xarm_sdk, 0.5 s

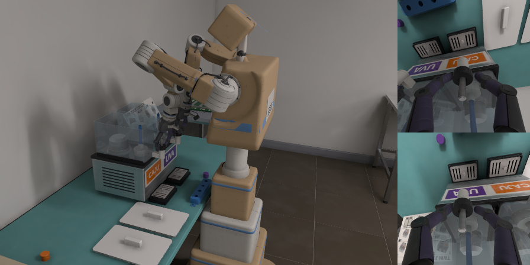R 331 -87 267, 27 -6 -96, 18 98 -1, 41, tips 0 -30 146, 0 28 146. L 331 97 267, 27 -6 -96, 19 98 -1, 43, tips 0 30 146, 0 -30 147. Base. Camera -260 1303 868, 30 -88 -37, -94 -34 3
right.set_servo_cartesian([330.9, -87.3, 267.2, -179.7, 16.2, 169.5])
right.set_gripper_position(276)
right.move_thumb(0.0, -29.8, 146.1)
right.move_index(0.0, 27.8, 146.2)
left.set_servo_cartesian([330.8, 96.9, 267.0, -179.4, 15.8, 169.2])
left.set_gripper_position(287)
left.move_thumb(0.0, 29.6, 145.9)
left.move_index(0.0, -29.5, 146.7)
base.move(0.0, 0.0, 0.0)

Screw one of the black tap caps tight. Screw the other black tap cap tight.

right.set_servo_cartesian([330.9, -91.3, 267.3, -179.9, 16.4, 221.8])
right.set_gripper_position(282)
right.move_thumb(0.0, -29.5, 146.0)
right.move_index(0.0, 29.0, 146.2)
left.set_servo_cartesian([331.7, 93.2, 267.4, -179.8, 15.7, 221.9])
left.set_gripper_position(292)
left.move_thumb(0.0, 29.4, 145.8)
left.move_index(0.0, -29.3, 146.6)
base.move(0.0, -0.1, 0.0)
